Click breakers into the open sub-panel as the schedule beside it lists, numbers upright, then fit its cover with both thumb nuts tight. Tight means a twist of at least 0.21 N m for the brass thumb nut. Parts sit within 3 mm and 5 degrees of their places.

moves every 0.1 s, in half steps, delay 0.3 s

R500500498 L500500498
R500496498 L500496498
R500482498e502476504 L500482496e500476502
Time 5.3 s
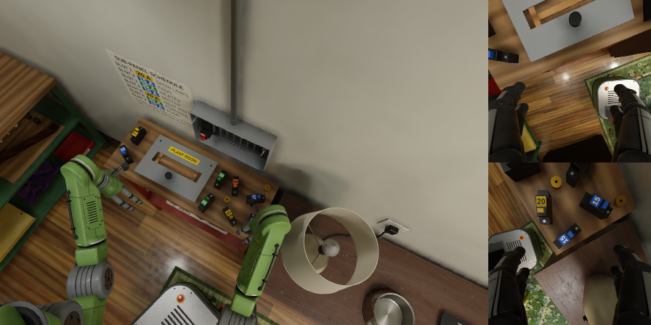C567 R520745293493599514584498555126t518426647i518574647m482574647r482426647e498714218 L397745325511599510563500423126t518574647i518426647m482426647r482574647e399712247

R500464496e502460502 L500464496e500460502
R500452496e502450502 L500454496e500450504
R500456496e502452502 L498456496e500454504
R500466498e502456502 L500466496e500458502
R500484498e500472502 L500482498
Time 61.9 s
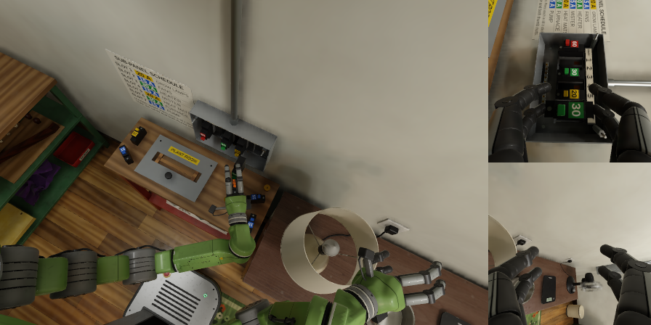C567 R590651254587533536544414473091t518447646i518553647m482553647r482447647e513704222 L496721334489500599500400500055t518536646i518464646m482457647r482543647e427723258

hold
L496500498
hold
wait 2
L501498512
L506496528502498500500
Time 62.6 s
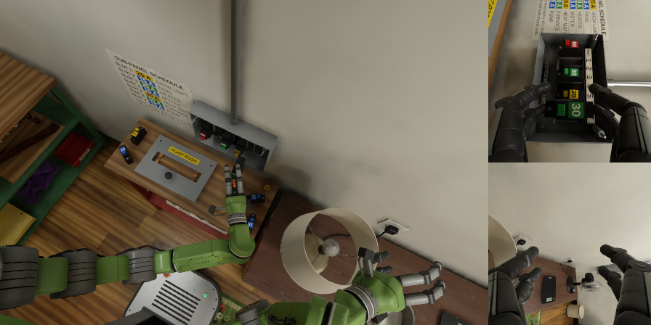C567 R590651254587533536544414473091t518447646i518553647m482553647r482447647e513704222 L496721334489500599500400500055t518536646i518464646m482457647r482543647e427723258

L515496541
L521500547
L521502547
L519502543500502498500
L514500533
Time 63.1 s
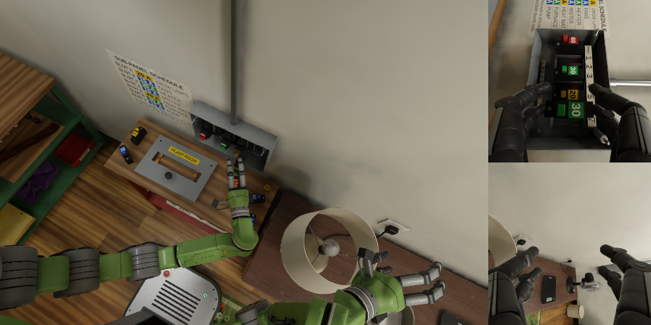C567 R590650254587533536544414473091t518447646i518553647m482553647r482447647e513704222 L499720340488499599500400499055t518536646i518464646m482457647r482543647e430720260

L510500525
L507500518
L507500516m500545487
L505500518
L507500522
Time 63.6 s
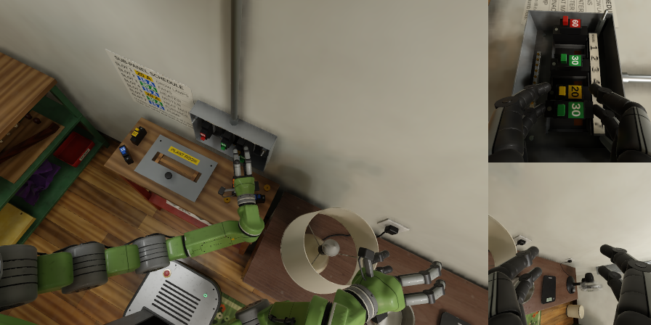C567 R590650254587533536544414473091t518447646i518553647m482553647r482447647e513704222 L503720350488499599500400499055t518536646i518464646m482457647r482542647e436715266

L506500528
L508500531
L504500526
hold
hold
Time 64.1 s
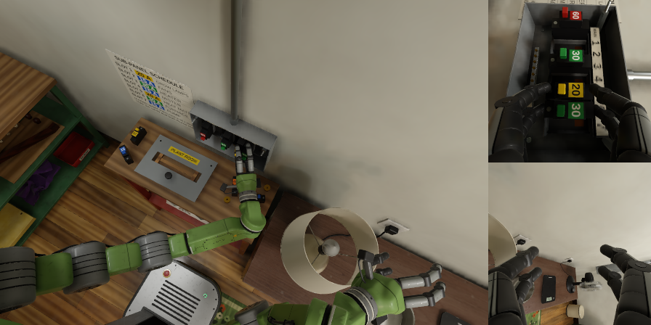C567 R590650253587533536544414473091t518447646i518553647m482553647r482447647e513704222 L505720353489499599500400499055t518536646i518464646m482457646r482542647e439712268

hold
L501502518t500508500i500492500m500539491r500463491
L499502512t500514500i500486500m500534494r500469494
L497502508t500516500i500483500m500529496r500474496
L498502506m500527497r500476497
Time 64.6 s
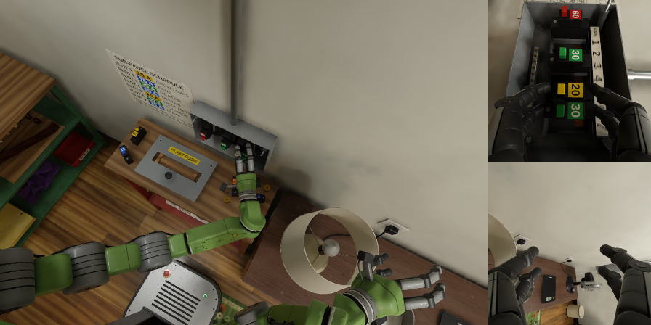C567 R590650252587533536544414473091t518447646i518553647m482553647r482447647e513704222 L505720353489499599500400499056t518536646i518464646m482456646r482542646e439712268

L496500504i500494500m500525498r500478498
L496500502m500523498r500480499
L496500502m500521498r500482499
L496500500m500519499r500483499
Lm500517499r500485500
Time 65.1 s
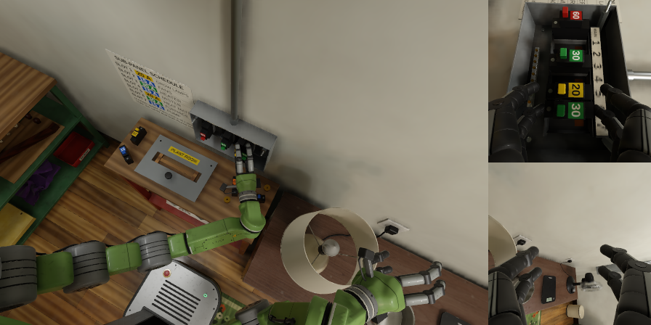C567 R590650254587533536544414473091t518447646i518553647m482553647r482447647e513704222 L505720352489499599500400499090t518553647i518447647m482456647r482543647e438713268

Lm500515500r500487500
L491498491m500513500r500489500
L483498479m500511500r500490500
L475500460m500510499r500493500
L468500442m500508499r500495500
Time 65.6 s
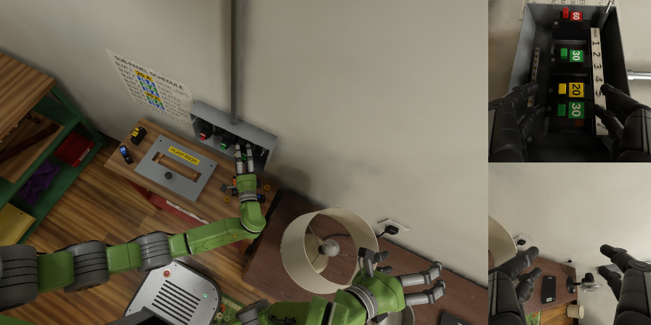C567 R590650254587533536544414473091t518447646i518553647m482553647r482447647e513704222 L505720352489499599500400499090t518553647i518447647m482456647r482544647e438713267

L464498434m500497500r500504500
L466500438m500486500r500513499
L479502461m500484500r500514499
hold
L498504500m500494499
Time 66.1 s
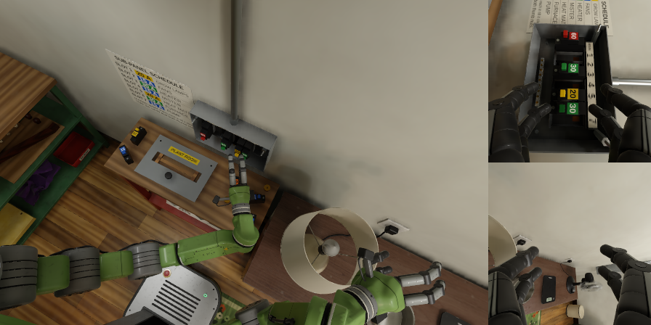C567 R590650253587533536544414473091t518447646i518553647m482553647r482447647e513704222 L498720340489500599499400500091t518553647i518447647m482461647r482541648e431720261

hold
Lr500501500
Lr500501500
hold
L496500498
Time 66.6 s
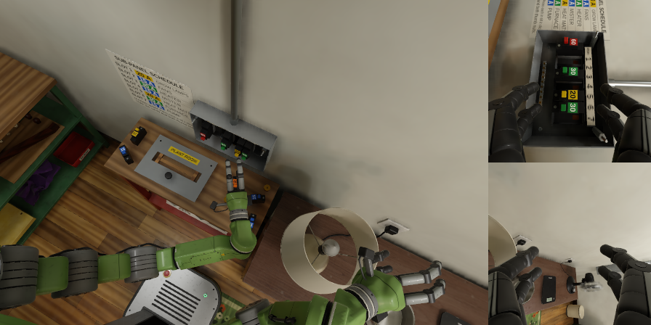C567 R591651254587533536544414473091t518447646i518553647m482553647r482447647e513704222 L497720337489499599500400499090t518553647i518447647m482447647r482552647e428722259

L496502498
hold
hold
hold
L488500495487494509500
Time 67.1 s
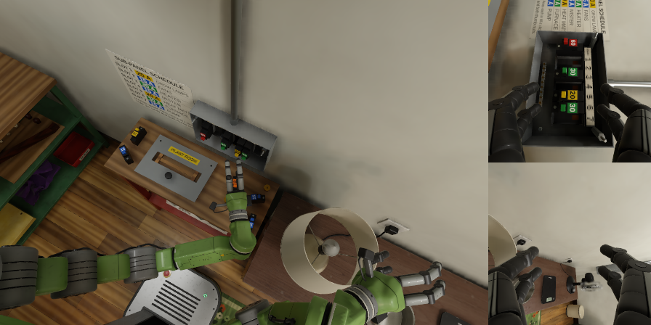C567 R590651254587533536544414473091t518447646i518553647m482553647r482447647e513704222 L497720337489499599500400499091t518553647i518447647m482447647r482553647e428722259

L476502494477488519500
L462502504471486520500
L445506514469488520500
L428510527467488520500
L415514539467490520500
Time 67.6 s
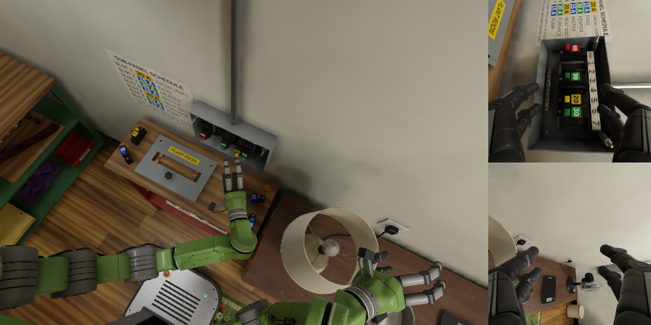C567 R590650254587533536544414473091t518447646i518553647m482553647r482447647e513704222 L494720336483509598508401510091t518553647i518447647m482447647r482553647e428721259

L409516546469490518500
L405518550471492518500
L402518552471492516500
L404518554471494514500
L404520554473496514500
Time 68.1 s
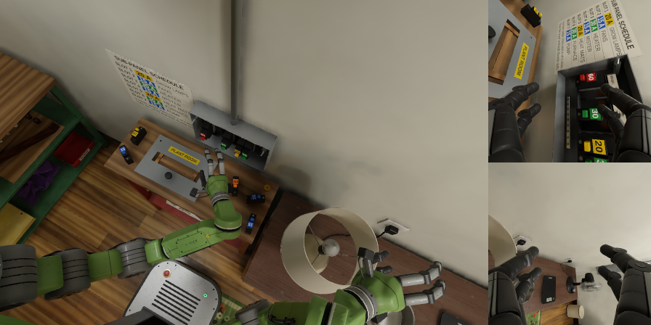C567 R590650254587533536544414473091t518447646i518553647m482553647r482447647e513704222 L473724345471532590523411539091t518553647i518447647m482447647r482553647e421723263

L404520556475496514500
L404520556475496512500
L404522556473496510500
L406522556473498510500
L406524558473500510500
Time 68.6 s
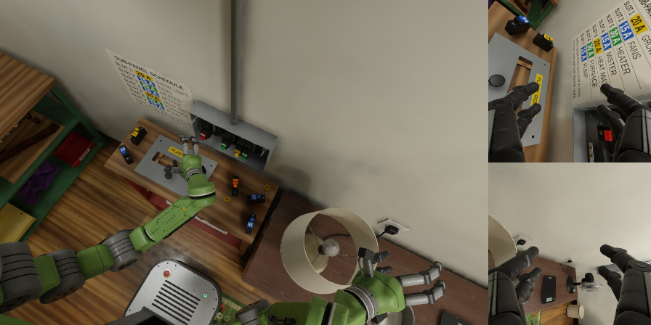C567 R590650254587533536544414473091t518447646i518553647m482553647r482447647e513704222 L448730359462549578532427561091t518553647i518447647m482447647r482553647e412725269

L406524558473500510500
L408524558473500510500
L410526560471500508500
L410528560469500508500
L410532560467502508500
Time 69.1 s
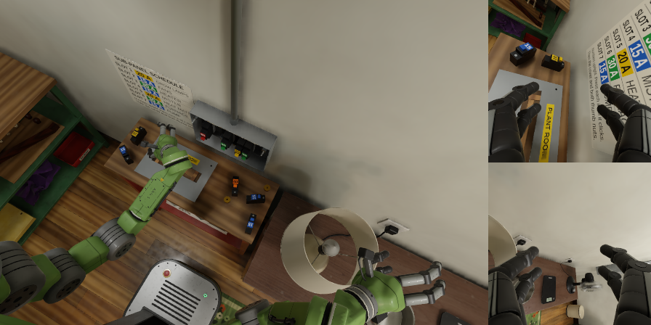C567 R590650254587533536544414473091t518447646i518553647m482553647r482447647e513704222 L424736374456563564537448577091t518553647i518447647m482447647r482553647e405723277

L412534558465504508500
L420534553463504508500
L431536550463504508500
L447542541466504504500
L462544532472504502500
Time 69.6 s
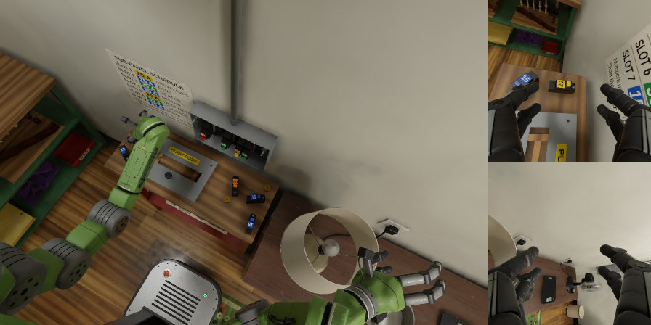C567 R590650254587533536544414473091t518447646i518553647m482553647r482447647e513704222 L400744390451576543542477588091t518553647i518447647m482447647r482553647e401718292

L479528517484502501500
L494510506494502500500
hold
L500500496
hold
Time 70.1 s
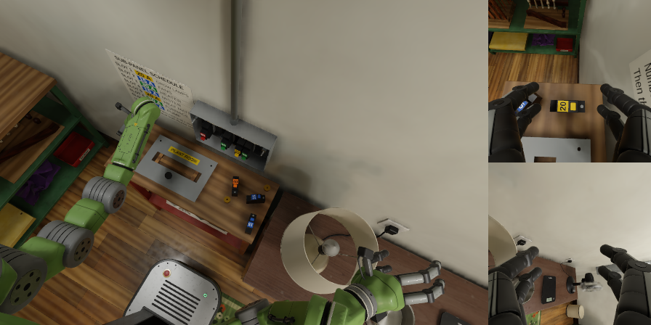C567 R590650254587533536544414473091t518447646i518553647m482553647r482447647e513704222 L390753398449583525544500590091t518553647i518447647m482447647r482553647e399707308

hold
L500502500
L502504502
hold
hold
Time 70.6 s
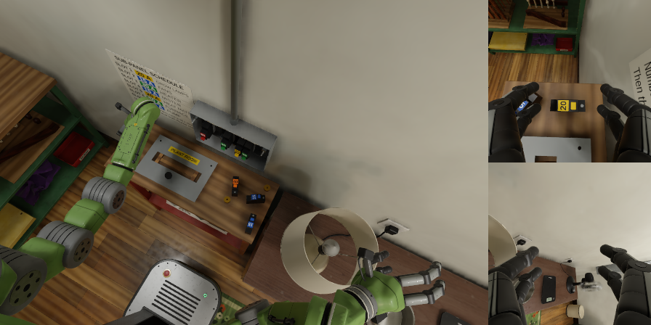C567 R590650254587533536544414473091t518447646i518553647m482553647r482447647e513704222 L390753398450583525545500589091t518553647i518447647m482447647r482553647e399707308

hold
L490526495
L484550493
L486558493
L494546498502500500500
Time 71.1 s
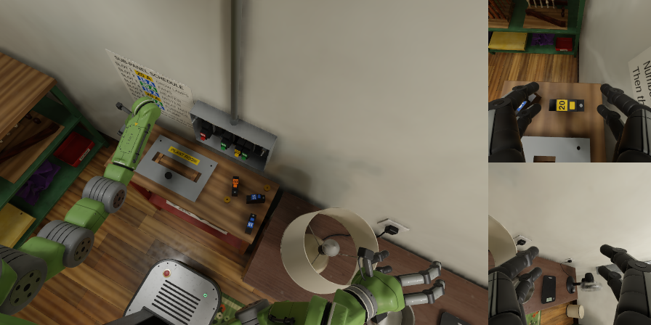C567 R590650254587533536544414473091t518447646i518553647m482553647r482447647e513704222 L390754398450583525545500589091t518553647i518447647m482447647r482553647e399707309

L498534500
L500522498
hold
L498504498500500500500
hold
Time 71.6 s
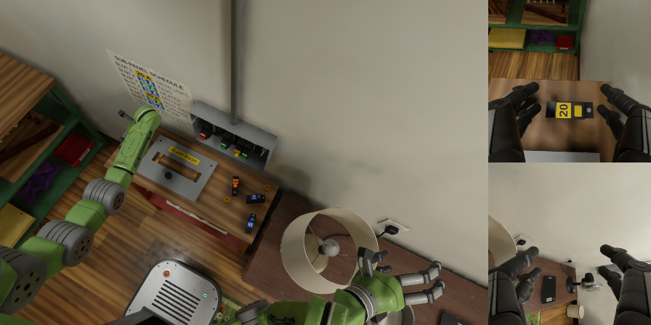C567 R590650254587533536544414473091t518447646i518553647m482553647r482447647e513704222 L388766398449582525544500590091t518553647i518447647m482447647r482553647e398710308

hold
Lt500497500i500502500m500503500r500498500
L500504498t500491500i500508500m500509500r500492500
Lt500488500i500512500m500512500r500489500
Li500512500m500512500r500489500
Lt500495500i500511500m500510500r500489500
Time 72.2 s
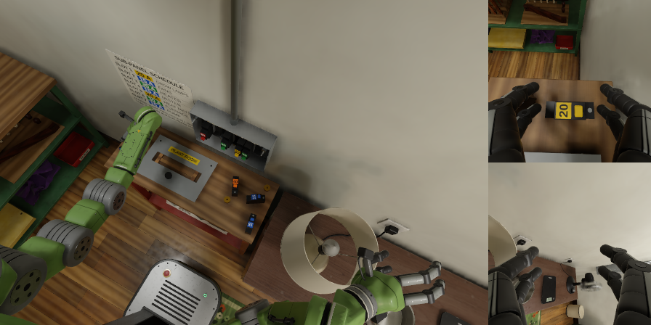C567 R590650254587533536544414473091t518447646i518553647m482553647r482447647e513704222 L388766398449582525544500590088t518552647i518447647m482448647r482552647e398710308

Lt500497500i500505500m500499500r500501500
Lt500497500i500505500m500499500
Lt500496500
Li500506499m500507500r500494500
Lt500487498i500520496m500523497r500477497
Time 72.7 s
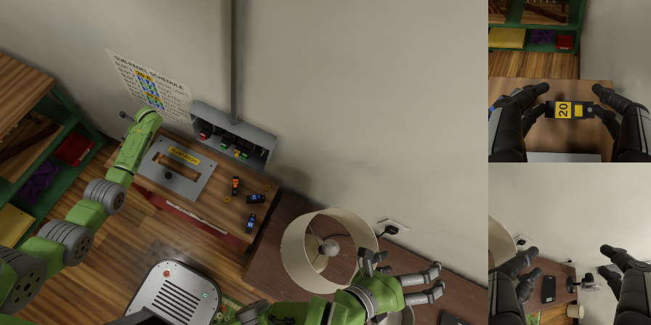C567 R590650254587533536544414473091t518447646i518553647m482553647r482447647e513704222 L388767398449582525544500590062t518540647i518462647m482456647r482546647e398710308

Lt500476493i500535488m500539490r500460490
L498494500t500475492i500535486m500544487r500456487
L498482500t500510502i500483504m500508500r500490500
L498464498t500520506i500470509m500509500r500489500e500498500
L498444498m500511500r500488500e502494500
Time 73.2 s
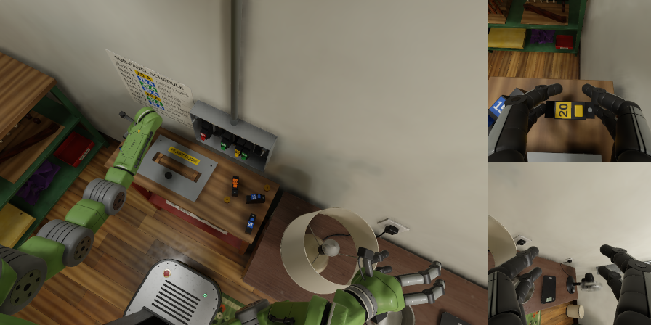C567 R590650254587533536544414473091t518447646i518553647m482553647r482447647e513704222 L388767398449582525544500590015t518520642i518489640m482458646r482544646e398710308

L498430498m500513499r500485499e502486506
L500424500m500515499r500484499e503480510
L498440498m500516499r500483499
L498468500m500518498r500481498
L498492498m500520498r500480498
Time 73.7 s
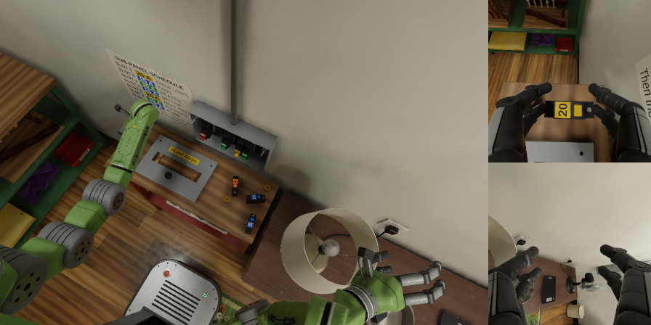C567 R590650254587533536544414473091t518447646i518553647m482553647r482447647e513704222 L388754398449582526545500589054t518535647i518466646m482456647r482544647e398709307

Lm500521497r500479497
Lm500523497r500477497
Lm500524497r500476497
L498492496509494491500m500525496r500475496
L498484494519486481500m500527496r500473496
L501480490524480473500m500528495r500472495
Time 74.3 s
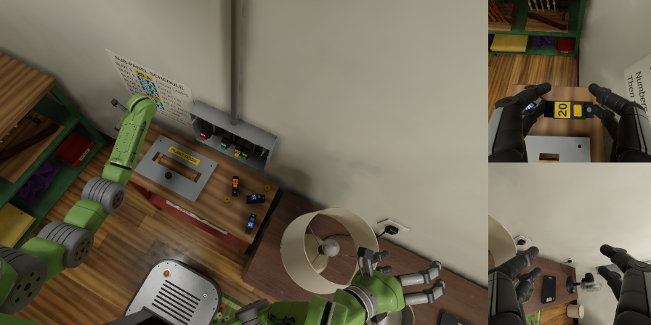C567 R590650254587533536544414473091t518447646i518553647m482553647r482447647e513704222 L388748398449582525544500590054t518535647i518465646m482456647r482543647e398708308

L505478488524480471500m500530495r500471495
L507478486524480471500m500531494r500470494
L509482485522480471500m500533493r500469493
L513482483520480469500m500534493r500468493
L515482481520478469500m500535492r500466492
